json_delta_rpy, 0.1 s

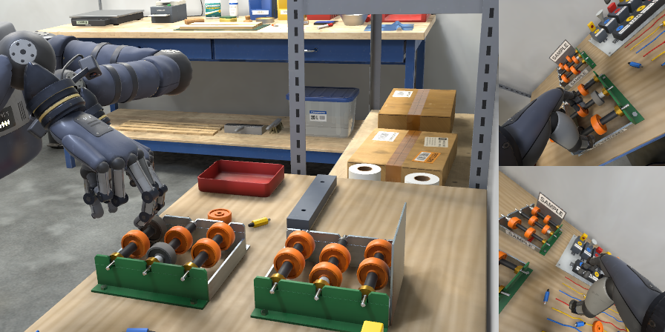R 488 -365 204, 0 0 -100, 97 -22 0, 54, tips 15 12 124, 24 81 125, 6 81 125, -10 40 66, -21 39 60. L 411 -144 112, 1 7 -100, -99 15 0, 58, tips 15 -10 124, 24 -84 126, 6 -83 125, -10 -40 66, -21 -39 59. Base. Camera 805 -1070 523, -19 92 -33, 98 18 -4

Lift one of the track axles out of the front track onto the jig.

{"right": {"grip": 0.57}, "left": {"position": {"x": 0.5, "y": 0.3, "z": -7.6}, "grip": 0.61}}
